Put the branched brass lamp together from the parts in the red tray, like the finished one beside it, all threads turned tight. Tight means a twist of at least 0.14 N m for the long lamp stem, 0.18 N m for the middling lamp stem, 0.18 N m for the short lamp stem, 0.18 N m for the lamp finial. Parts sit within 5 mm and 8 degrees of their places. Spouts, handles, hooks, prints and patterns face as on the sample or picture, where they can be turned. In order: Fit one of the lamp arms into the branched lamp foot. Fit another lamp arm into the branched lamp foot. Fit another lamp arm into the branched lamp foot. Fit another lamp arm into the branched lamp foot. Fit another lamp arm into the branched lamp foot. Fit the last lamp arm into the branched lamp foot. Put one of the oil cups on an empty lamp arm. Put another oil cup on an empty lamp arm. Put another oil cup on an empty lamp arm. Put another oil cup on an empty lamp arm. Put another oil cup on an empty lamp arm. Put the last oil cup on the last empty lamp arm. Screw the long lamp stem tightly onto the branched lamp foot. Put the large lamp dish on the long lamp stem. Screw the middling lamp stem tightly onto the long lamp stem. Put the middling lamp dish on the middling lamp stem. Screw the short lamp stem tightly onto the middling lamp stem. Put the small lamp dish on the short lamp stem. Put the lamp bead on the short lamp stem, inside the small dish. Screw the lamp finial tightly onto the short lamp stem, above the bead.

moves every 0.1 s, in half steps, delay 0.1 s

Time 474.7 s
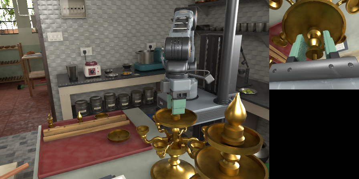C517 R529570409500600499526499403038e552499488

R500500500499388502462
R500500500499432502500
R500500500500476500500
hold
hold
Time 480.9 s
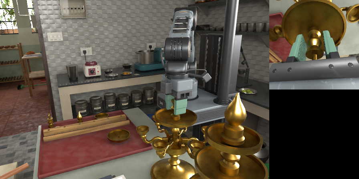C517 R529570409500600499547499412038e552499488

R500500500500432500500
R500500500500476500500
hold
hold
hold
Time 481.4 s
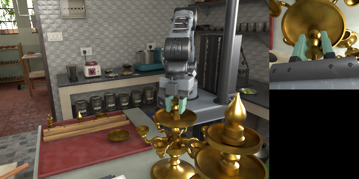C517 R529570409501600499585499447030e552499488

hold
hold
R500500500500550500500
R500500500500598500500
R500500500500616500500
R500500500501618498500
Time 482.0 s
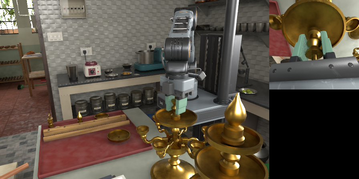C517 R529570409500600499552499415029e552499488

R500500500499618497500
R500500500499620497500
R500500500501620498500
R499500502500618500500
R499500502501618498500
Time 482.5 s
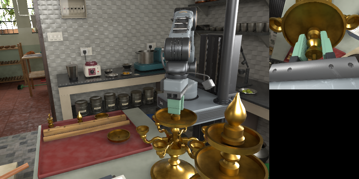C517 R529570409500600499446499416029e552499488

R499500502501618498500
R499500502499620497500
R500500500499620497500
R500500500499620497500
R499500502499618497500
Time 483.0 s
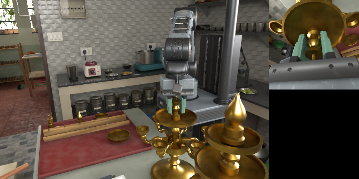C517 R529570409500600499401500512029e552499488

R502500501499618497500
R500500500499618497500
R500500500499618497500
R500500500499618497500
R500500500499618497500
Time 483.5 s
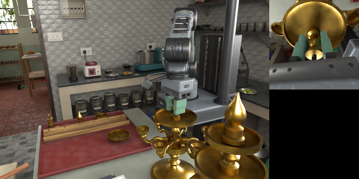C517 R529570409500600499466500594029e552500488

R500500500498620499500
R500500500498620499500
R500500500498618499500
R500500500498618499500
R500500500498618499500
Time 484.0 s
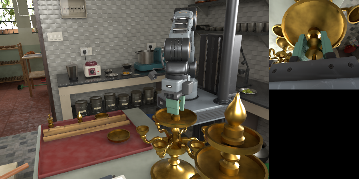C517 R529570409500600499570500572029e552500488

R500500500498618499500
R500500500500610500510
R500500500501570498509
R500500500500518500500
R500498500500460500500
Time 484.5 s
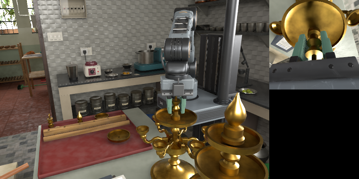C517 R529570409500600499600500494030e552499488

R500498500500416500500
R499500502500398500500
R500500500500394500500
R500500500500394500500
R500500500499394502500
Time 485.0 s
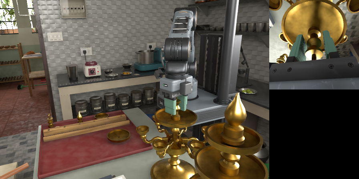C517 R529570409501600499573500568038e552499488

R500500500499392502500
R500500500500392500500
R500500500500394500500
R499500502499394502500
R499500502499394502500
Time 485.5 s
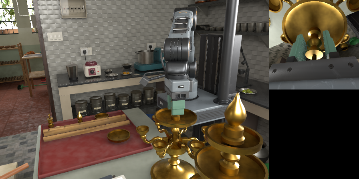C517 R529570409501600498482502598038e552499488

R500500500502394501500
R500500500502394501500
R500500500499394502500
R500498500499394502500
R500500500500400500462
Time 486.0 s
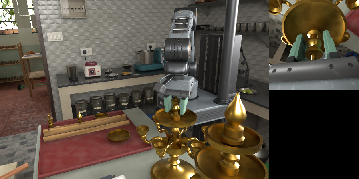C517 R529570409500600499407501537038e552499488

R500500500500438500500
R500500500500478500500
hold
R500500500
hold
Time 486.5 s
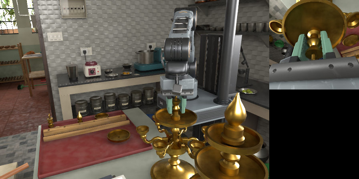C517 R529570409500600499400500500030e552499488

hold
hold
R500500500500544500500
R500500500500588500500
R500500500500604500500
R500500500501604498500
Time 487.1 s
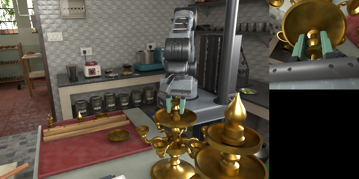C517 R529570409500600499409501541029e552499488

R500500500499604497500
R500500500498604499500
R500500500498606499500
R500500500499606497500
R500500500499604497500
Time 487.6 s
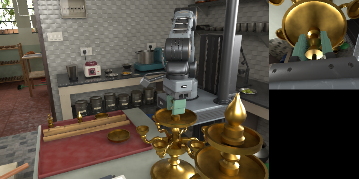C517 R529570409500600499484501599029e552499488

R500500500498600499500
R500500500500584500500
R500500500500564500500
R499500502500556500500
R499500502500554500500
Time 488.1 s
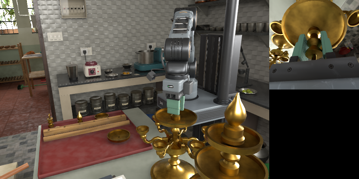C517 R529570409500600499558501582029e552500488

R500500500500556500500
R500500500498552499500
R500500500498534499500
hold
hold
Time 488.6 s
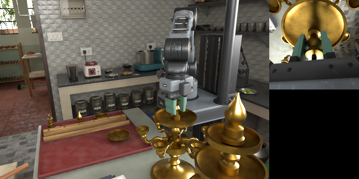C517 R529570409501600499585500553030e552499488

R500500500500524500500
R500500500500544500500
R500500500500534500500
hold
hold
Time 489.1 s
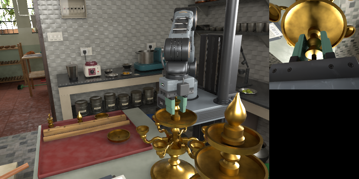C517 R529570409501600499594500535029e552499488

R499500502500504500510
R499500502500504500509
hold
hold
hold
R500500500500500500500
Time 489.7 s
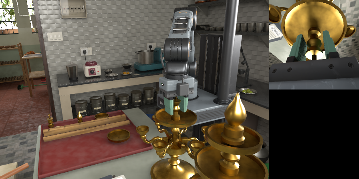C517 R529571409500600499594500533038e552499488

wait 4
R500478500
R500452500
R499420502
R499406513502496501482
R495434557505486498500
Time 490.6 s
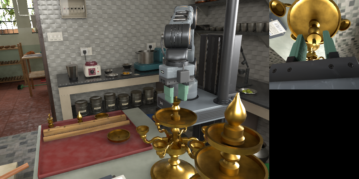C517 R529558409500600499594500534038e553498490

R490478600509476495500
R468514615509470495500
R444536609509466493500
R426548597509466493500
R416550590509466493500
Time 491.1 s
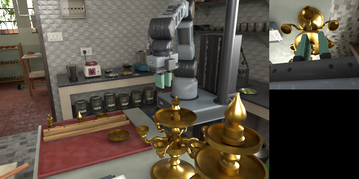C517 R520557434504600506583493556020e554490505

R411550586509468493500
R405550579510468491500
R399550572510468491500
R396550564508468491500
R390548544507468490500
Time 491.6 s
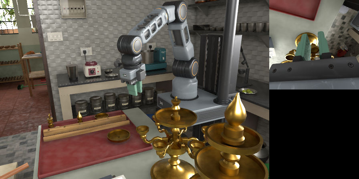C517 R494570455508598516561483577020e544491507

R389554524506468492500
R410580507505476493500
R440608498504484495500
R465624496503490499500
R480630496
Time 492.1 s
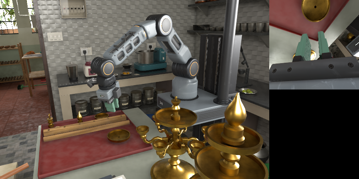C517 R472591458511597522542475587020e525505498

R490624498500498500500
R496610498
R498582499
R500552500
R500524500
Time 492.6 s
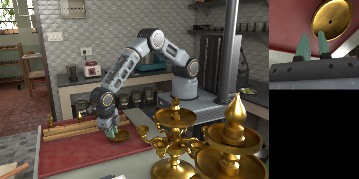C517 R469620458511597523540474588020e515521490

hold
hold
hold
hold
R503520508
R507538514
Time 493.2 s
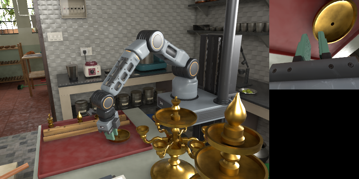C517 R469621458511597523540475588020e515521490

R507540514
R504532511
R502518505
hold
hold
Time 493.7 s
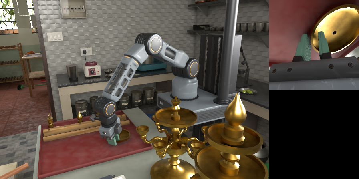C517 R471629461511597523540475588020e513524490

R500500500502500501480
hold
hold
hold
hold
hold
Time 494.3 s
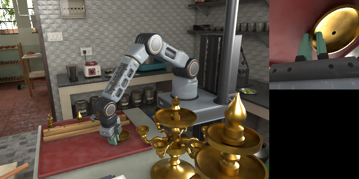C517 R471629461511596524541474588013e513525489

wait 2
R500496500506500496500
R500490500514500493500
R500486500524500489500
R500482500530500487500
R500482500530500485500
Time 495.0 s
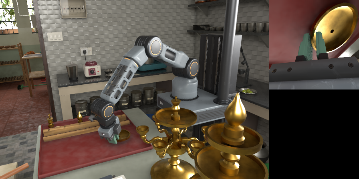C517 R471627461516593534539462584012e512528487

R500476500528500486500
R500452500519500491500
R502426496508502497500
R509406489503506499500
R519400482501512498500
